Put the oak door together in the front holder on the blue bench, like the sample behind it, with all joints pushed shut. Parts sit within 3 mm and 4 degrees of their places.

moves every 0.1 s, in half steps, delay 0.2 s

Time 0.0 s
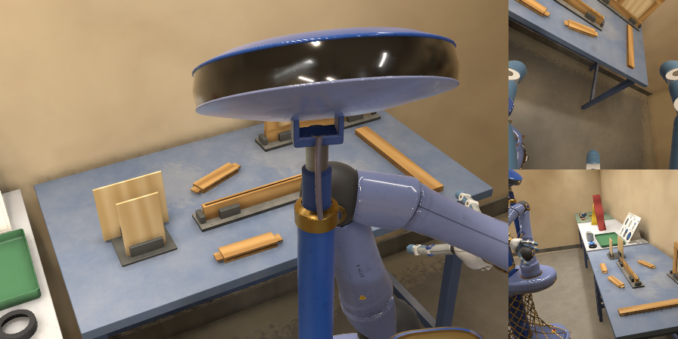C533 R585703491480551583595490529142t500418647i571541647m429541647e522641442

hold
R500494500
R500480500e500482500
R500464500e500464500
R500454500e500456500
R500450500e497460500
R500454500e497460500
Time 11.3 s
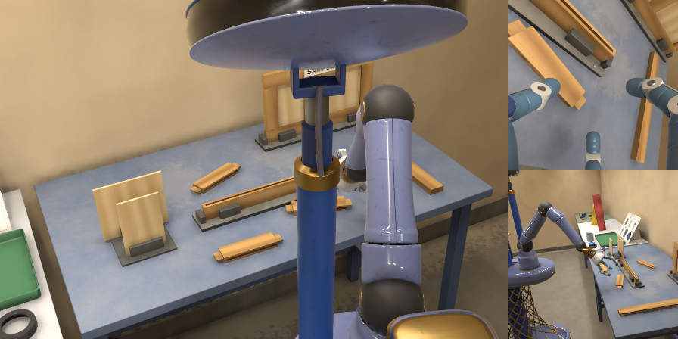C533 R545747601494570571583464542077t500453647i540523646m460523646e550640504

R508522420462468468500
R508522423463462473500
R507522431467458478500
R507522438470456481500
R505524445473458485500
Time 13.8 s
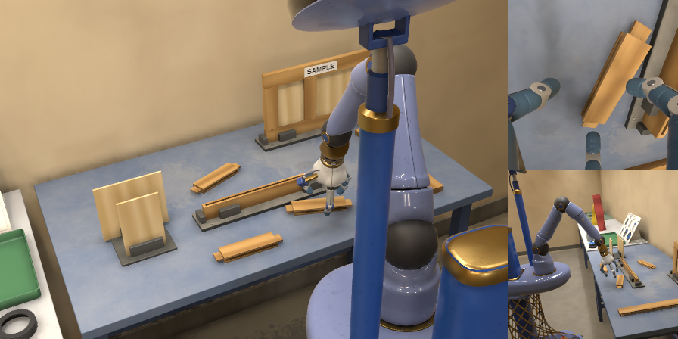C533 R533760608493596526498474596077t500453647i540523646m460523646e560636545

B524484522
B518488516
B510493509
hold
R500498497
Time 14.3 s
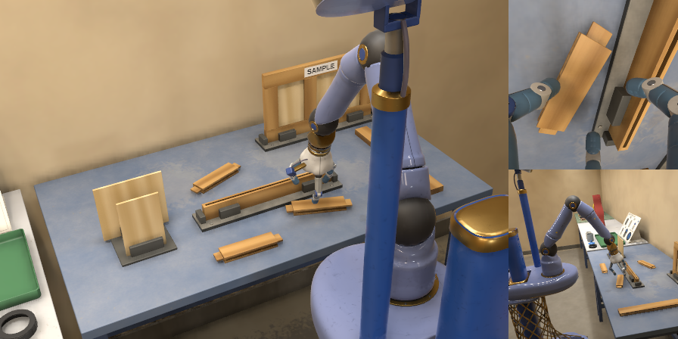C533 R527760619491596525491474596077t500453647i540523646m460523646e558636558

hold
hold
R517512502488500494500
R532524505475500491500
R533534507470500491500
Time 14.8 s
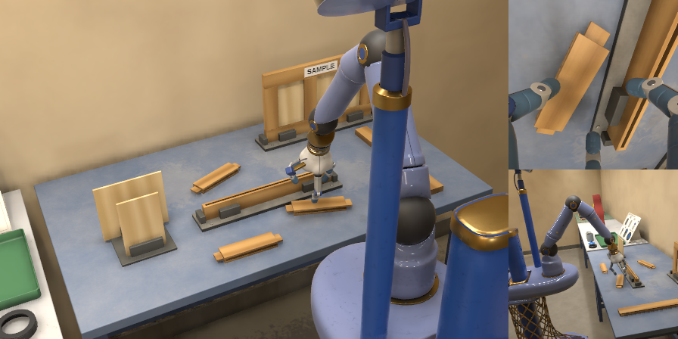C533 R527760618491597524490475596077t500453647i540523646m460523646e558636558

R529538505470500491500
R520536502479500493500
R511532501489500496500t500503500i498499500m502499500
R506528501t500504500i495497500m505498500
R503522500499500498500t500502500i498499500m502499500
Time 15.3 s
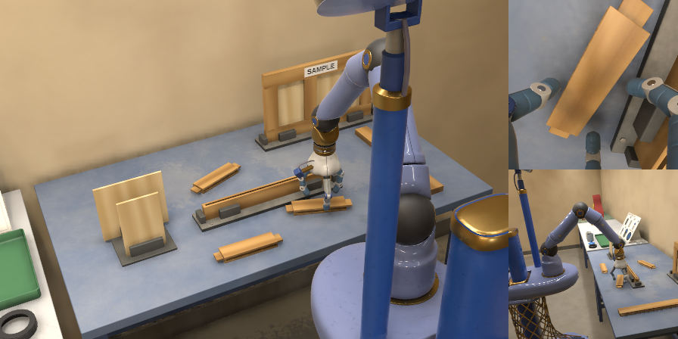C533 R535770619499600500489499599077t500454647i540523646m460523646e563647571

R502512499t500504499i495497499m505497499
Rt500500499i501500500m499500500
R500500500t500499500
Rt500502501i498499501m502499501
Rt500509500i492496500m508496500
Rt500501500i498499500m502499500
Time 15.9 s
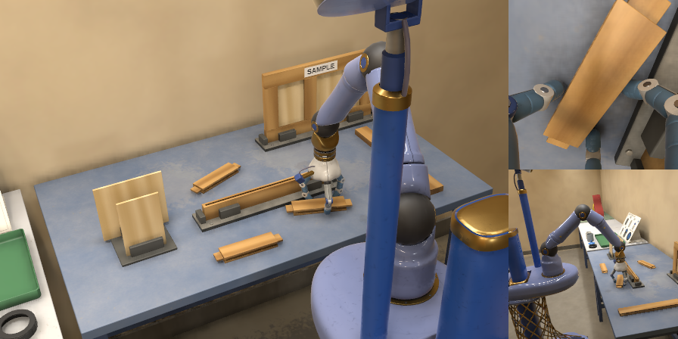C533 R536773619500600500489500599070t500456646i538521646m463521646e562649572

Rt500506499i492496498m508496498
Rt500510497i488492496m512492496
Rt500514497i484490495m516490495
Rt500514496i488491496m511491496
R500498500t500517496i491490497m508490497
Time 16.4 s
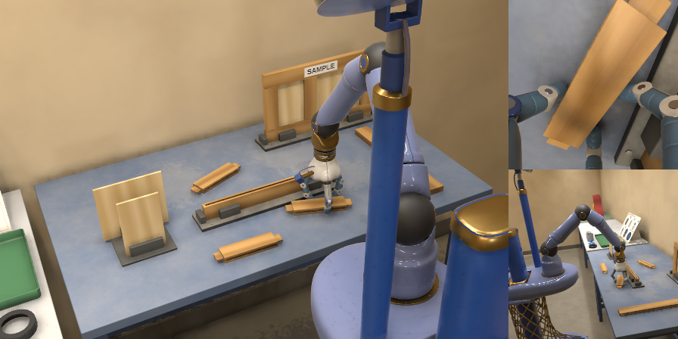C533 R535773619500600500489500599055t500462646i529518645m471518645e562649572

R500496500t500516496i493491497m507491497
R500492500
R500486500
R502474499
R502464499i495490497m504490498
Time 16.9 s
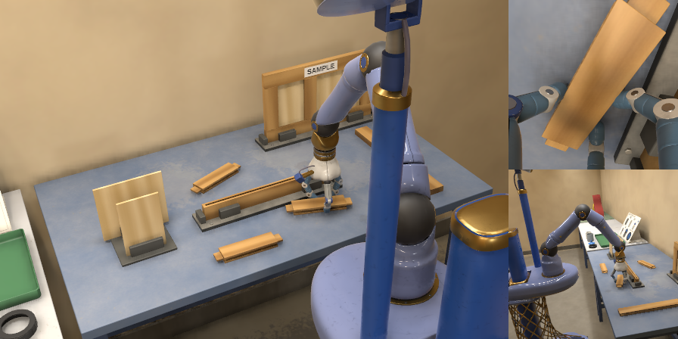C533 R535773619500600500489500599045t500462646i521517644m479517644e562649572

R500458500
R498458501
R500472500
R502490499i496489497m504489497
hold
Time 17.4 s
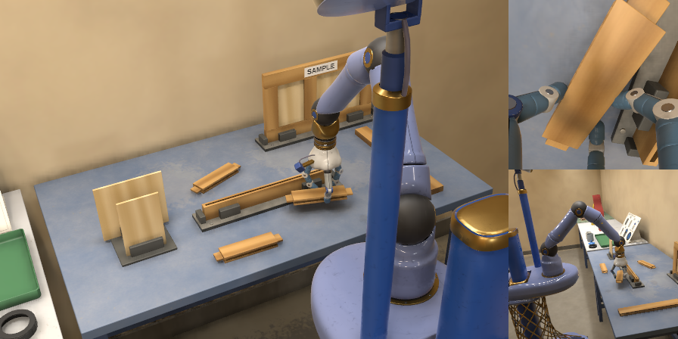C533 R535763619500600500489500599045t500462646i521517644m479517644e563644567

hold
R504488505515518506500
R508478507528536513500i497488497m503489497
R508474504535540518500
R508474507535540521500
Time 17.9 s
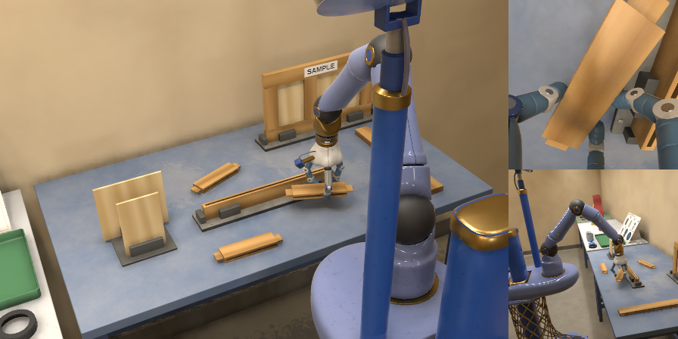C533 R536761620497600508499492600045t500462646i521517644m479517644e564641565

R506476511533538522500
R504476512533536525500
R504478515534534530500
R504480518533534532500m502489498
R503482520532530534500
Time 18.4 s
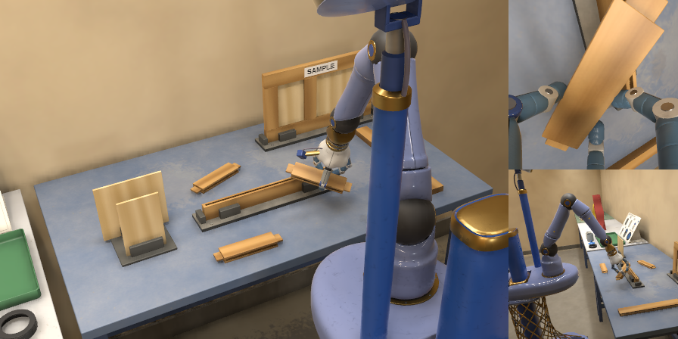C533 R537754624485590541539467586045t500461647i521516644m479516644e563633553

R505482522531528536500e521506511
R507482522531526539500i498489498e526512520
R505482522532522541500
R506482523533518542500
R506482523535514544500m501488498
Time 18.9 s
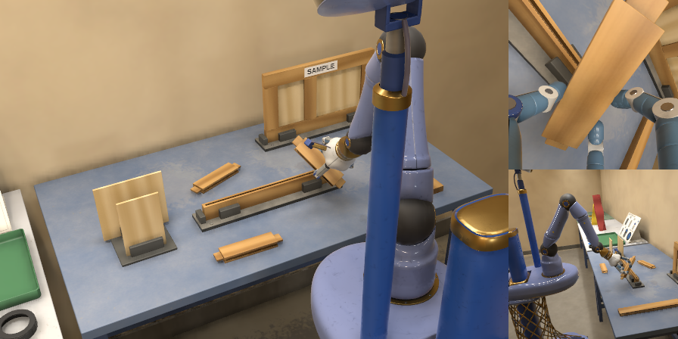C533 R539748630474566570572465560045t500461647i521516644m479516644e567633553

R504484525533512545500
R505484526533508545500
R505484526536504546500
R507486528535502544500i499488497m502489497
R506494531531500539500
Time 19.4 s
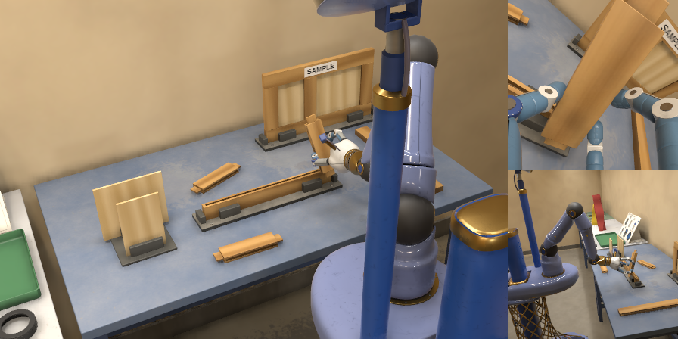C533 R540742638464528589589484542045t500461647i521516644m478515645e578644567

R505500529526498530500
R504502518515498516500i500489498m501489498
hold
R500500500503500500500
hold
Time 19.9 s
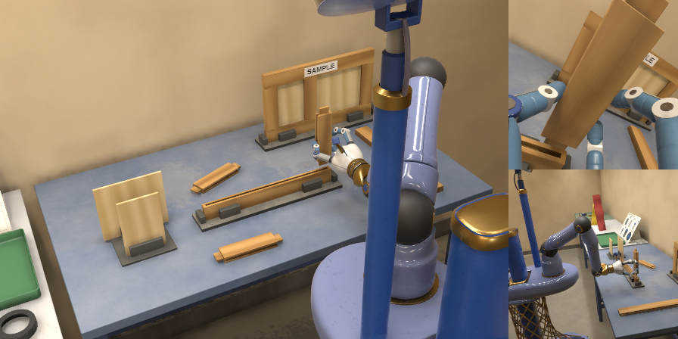C533 R541740644460499592592500540045t500461647i521515644m478515644e587662579

hold
R500508500499498498500
R500514500496498498500
R500514500
R500512500
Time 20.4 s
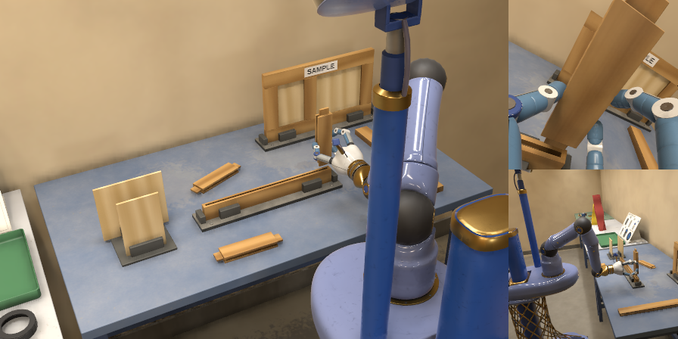C533 R541742644459500591591499541045t500461647i521515644m478515645e587664580

R500512500
R500512500
R500514500
R500516500
R500518500
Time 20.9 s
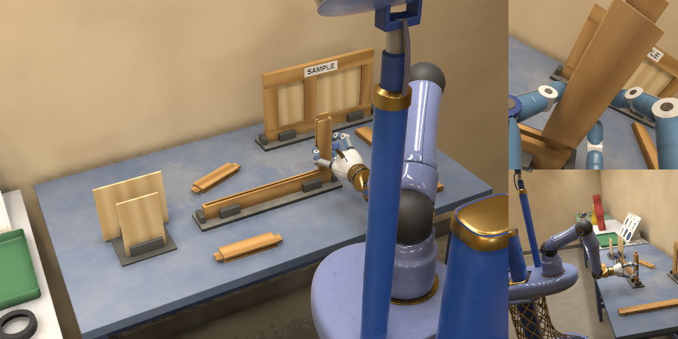C533 R541745644459500591591499541045t500461647i521515644m478515645e587666581

R500518500
R500510500
hold
hold
Rt500513497i498495499m503495498
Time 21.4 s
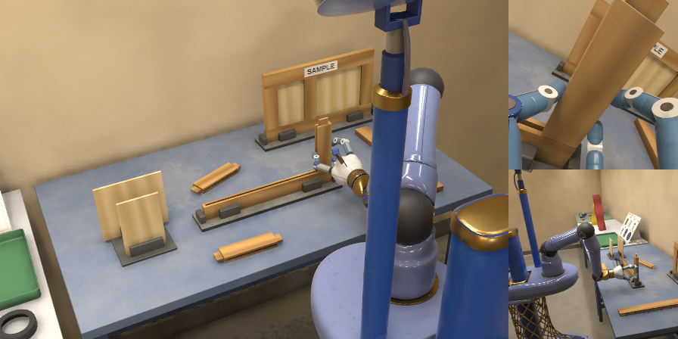C533 R541749644459500591591499541045t500461647i521515644m478515645e588670583

Rt500504499i500497499m500497499
Rt500499500i501500500m499500500
Rt500498500
Rt500499500i502500500m498500500
Rt500498500i503501500m497501500
Rt500495500i509503501m492503501
Rt500494500i514506502m486506502
Rt500497500i512504502m488504502
Rt500501500
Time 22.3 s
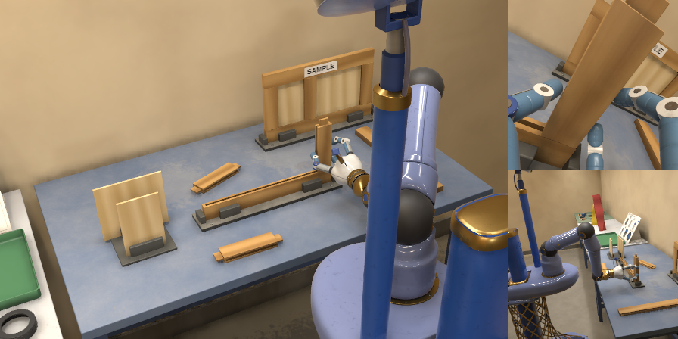C533 R541749644459500591591499541062t500454647i529519645m470519646e588670583

Rt500504500
Ri502500500
hold
hold
R505502473495498494500t500498500i503502500m497502500
R505502448489496486500t500497500i503502500m496502500
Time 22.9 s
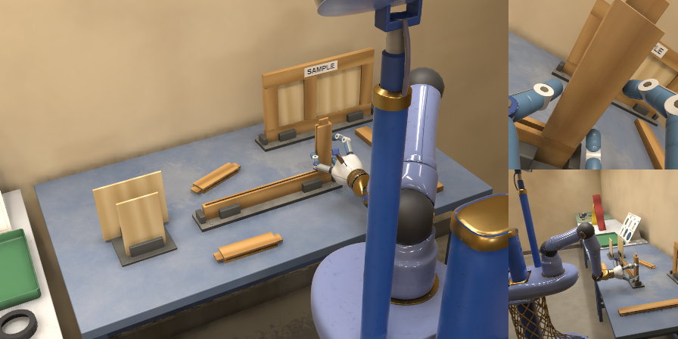C533 R541749644459500591591499541070t500456647i537521646m463521647e588670583

R488502443480490475500i503502500e473438473
R469506451473486465500
R457506455469484461500
R453506453468482459500
R450506450469478458500
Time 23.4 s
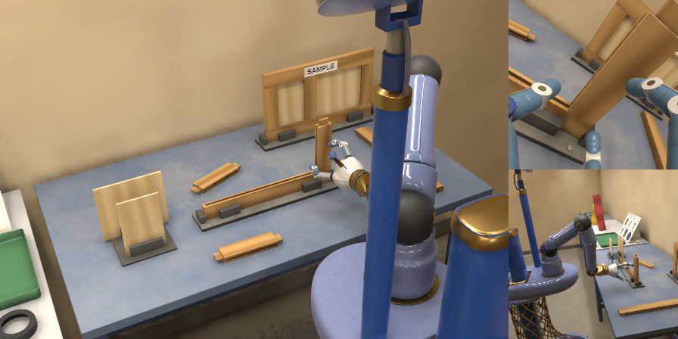C533 R537751632455524586586487549077t500453647i540523646m460523647e580654575

R449504448471476459500
R446504448472474461500
R444506445472472461500
R443506443475470461500
R441506442477468462500
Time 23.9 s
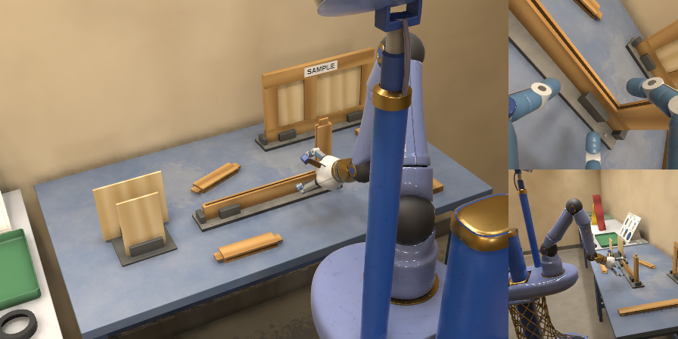C533 R525753619454558567568474568078t500453647i541524646m459523647e568638561

R439508439479464463500
R438510437481462466500
R436508436482460468500
R434508432486456470500
R433508431491454472500
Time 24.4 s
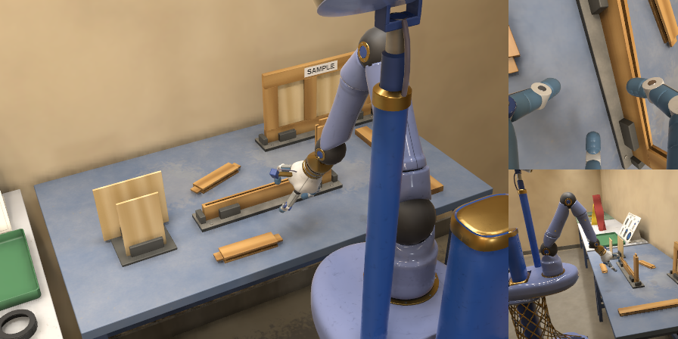C533 R509756601462583540533472590078t500453647i541524646m459523647e556631549

R433508428495454474500
R436506428497454477500
R443504431500456480500
R451508442502464483500
R464514454503474488500
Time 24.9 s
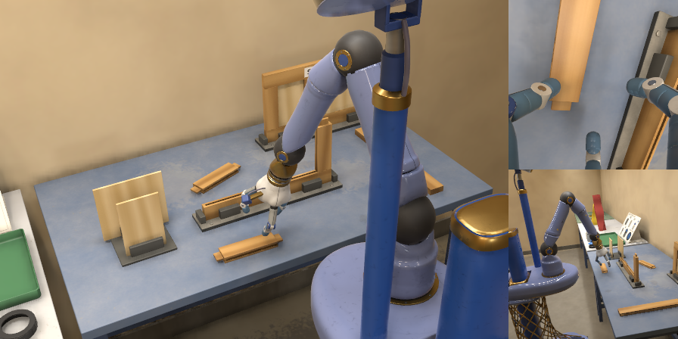C533 R491759581473594520485475596078t500453647i541524646m459523647e543631542

R480510475501486494500
hold
hold
hold
R494512512493500491500
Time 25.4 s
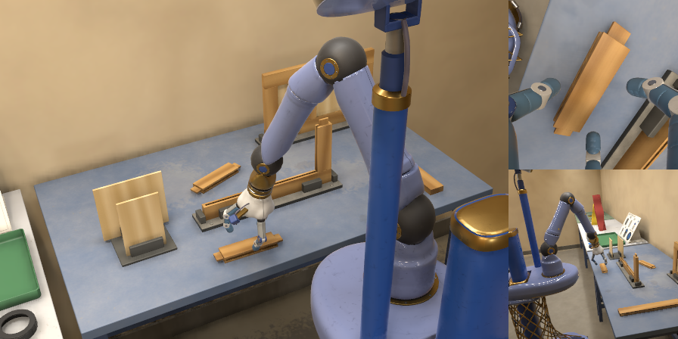C533 R484761571479596517463476590078t500453647i541524646m459523647e536632539

R489524521484500480500e488536563
R487532523480500475500
R491532517481500476500
R493532511485500484500
R496532508493500491500t500503500i498499500m502499500
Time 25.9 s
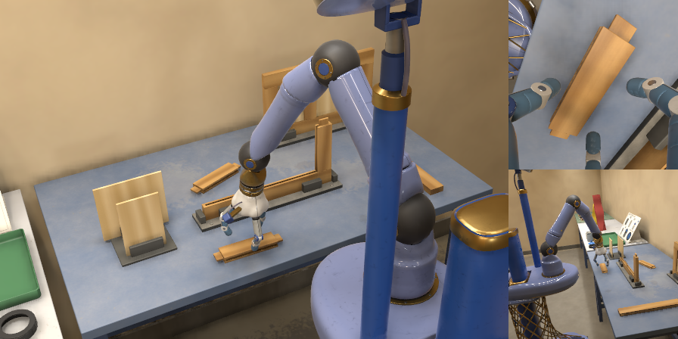C533 R482765574491599507461490592078t500453647i541524646m459523647e533638549

R499528506496500495500i496498500m504498500
R500520500t500508499i490494499m510494499
R500512500t500502500i498499500m502499500
Rt500499500i501501500m499501500
hold
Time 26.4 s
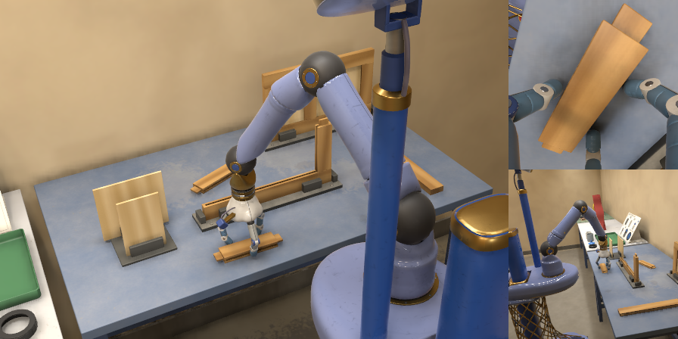C533 R481773576500600499461501592069t500457647i537521646m463521647e528646556

Rt500503500i498498500m503498500
Rt500510500i492495500m508495500
Rt500502500i497498500m503498500
Rt500505498i492496498m507496498
Rt500510497i488492496m512492496
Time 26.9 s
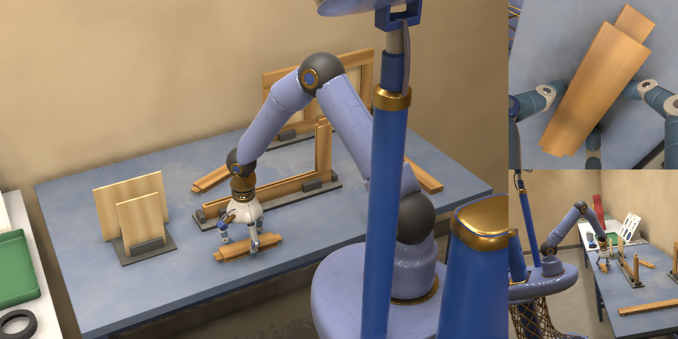C533 R481774576500600499461500592062t500461647i534520646m466520647e528647556

Rt500513497i485491496m515491495
Rt500512497i489492496
R500498500t500516496i489491496m511491496
R500496500
R500492500
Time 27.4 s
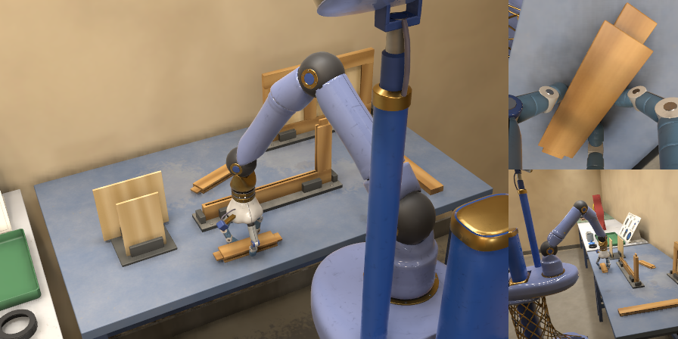C533 R481774576500600499461500592047t500462646i523517644m478517644e528647556

R500486500
R500474500
R500464500
R500456500
R502456499
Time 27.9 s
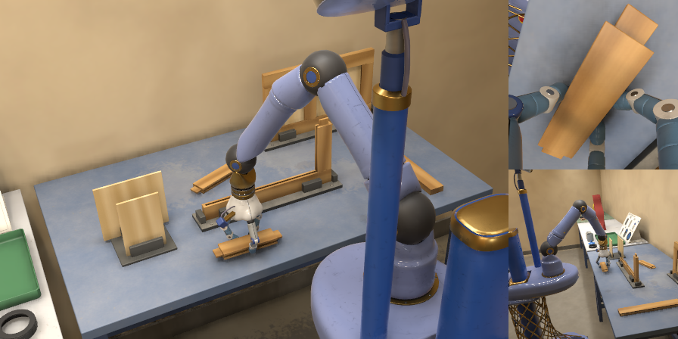C533 R481770576500600499461500592044t500463646i520517644m480517644e529645555

R500472500
hold
hold
hold
R504488518507520515500
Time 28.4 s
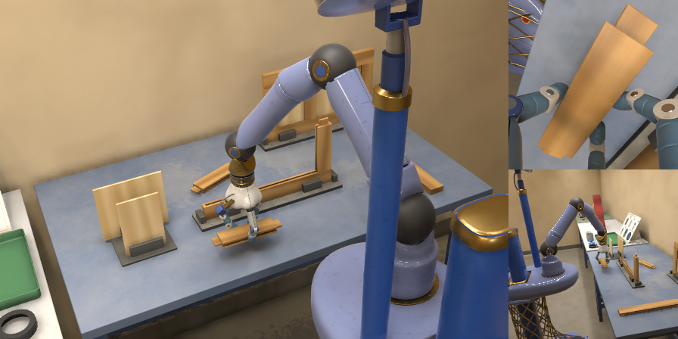C533 R481762576500600499461500592044t500463646i520517644m480517644e533641552

R504478535514538527500
R508474542515544532500
R508476542514544534500
R507476545513544536500
R509474547513544536500
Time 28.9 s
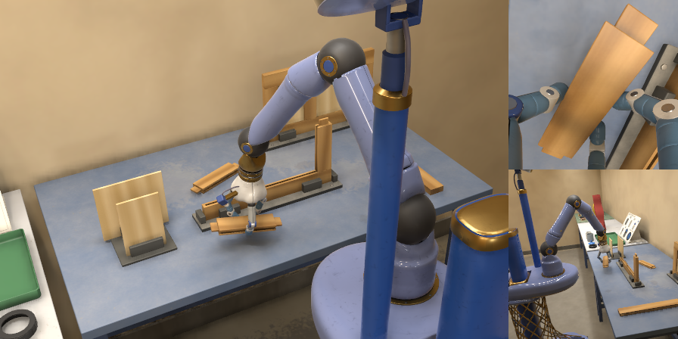C533 R482758584482598511488487598044t500463646i520517644m480517644e539635548

R512476547513542536500
R514476547514542537500
R517476550517540538500
R516476549520538538500
R514478547521538540500
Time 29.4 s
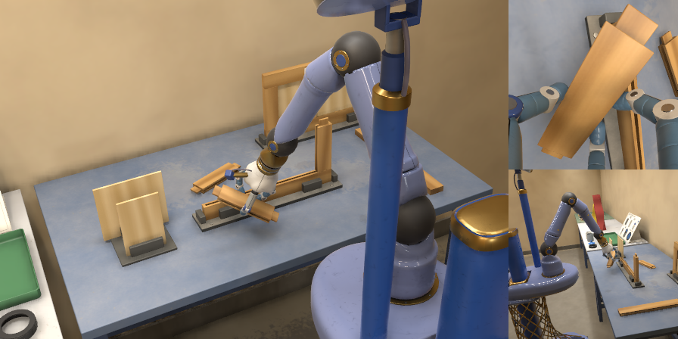C533 R484751597459584535534479592044t500463646i520517644m480517644e545631545

R513478543524534540500
R514478540525532539500
R514476537528530539500e474524528
R513476533531528542500e467536539
R509478528532526541500
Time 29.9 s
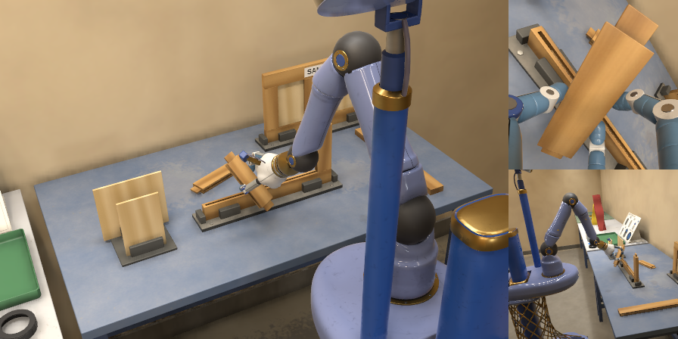C533 R488744611449556565570482570044t500463646i520517644m480517644e542635549

R508480527535524541500
R507482522537520540500
R507490522533516535500
R506498521526512530500
R504502512516506518500
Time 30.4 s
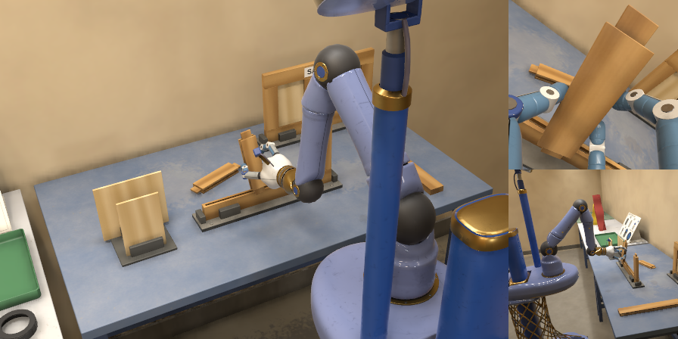C533 R490737619452518586586494550043t500463646i519517644m480517644e535646560

hold
hold
hold
hold
hold
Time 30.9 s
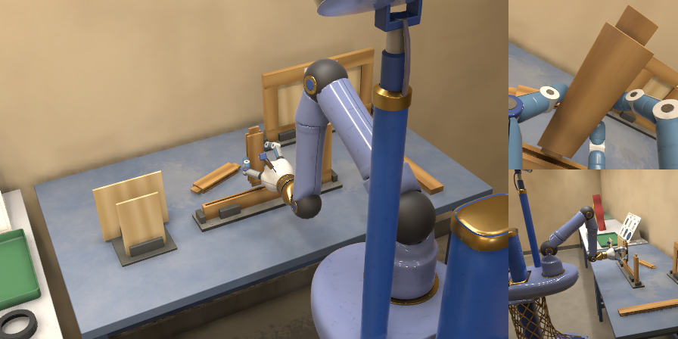C533 R492737622455501590590500545043t500463646i519517644m480517644e531656567

hold
R498498501
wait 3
R500506500
R500512500502498499500
R500514500
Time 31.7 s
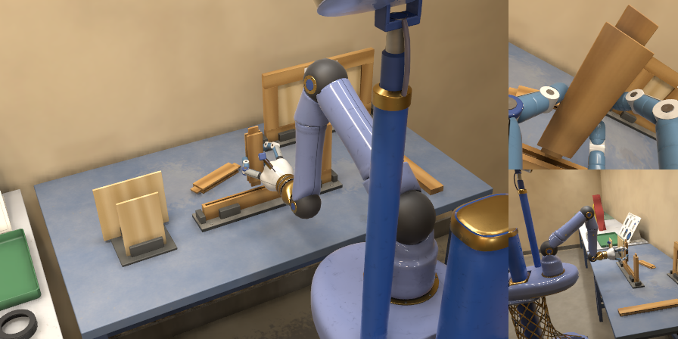C533 R491737622455501589589500545043t500463646i519517644m480517644e531656567

R500512500500500500500
R500512500
R500514500
R500516500
R500516500
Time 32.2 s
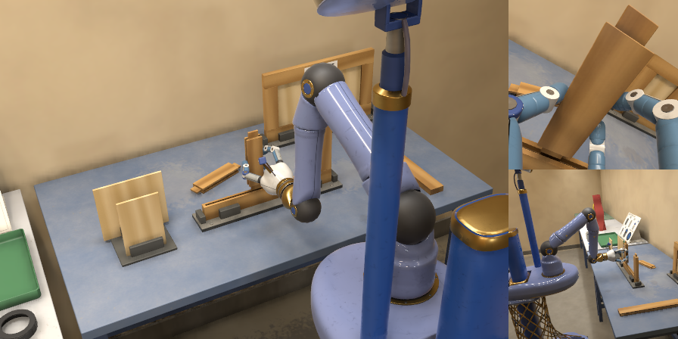C533 R491740622455500589589499545043t500463646i519517644m480517644e530659569

R502516499
R502518499
hold
R500510500
Rm500491498
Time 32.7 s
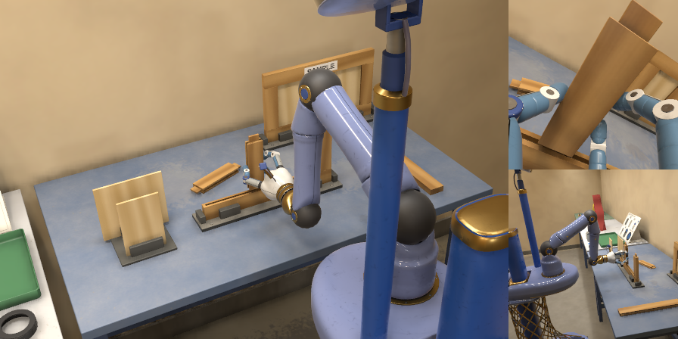C533 R491744622455500589589499545042t500463646i519518644m484517643e528663571

hold
R499506498
R499498498
R499490498
R500490500
Ri498490498
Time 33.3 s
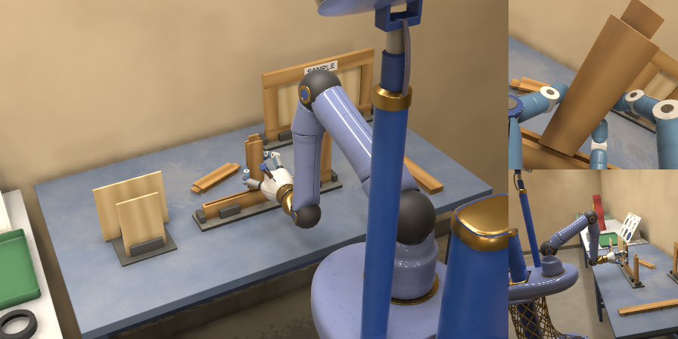C533 R491743622455500589589499545041t500463646i518518643m484517643e529662571

hold
hold
R503500500502500496500
R503500500503498495500
R502502499
R500504500
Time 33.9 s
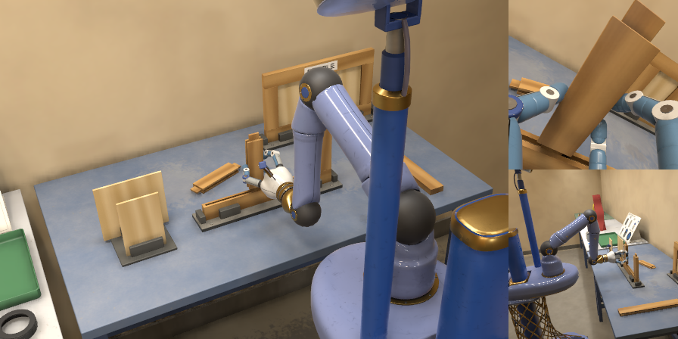C533 R491743622455500589589497545041t500463646i518518643m484517643e529662571

R500508500
R500510500
R500512500i499489498m501491499
R500512500
hold
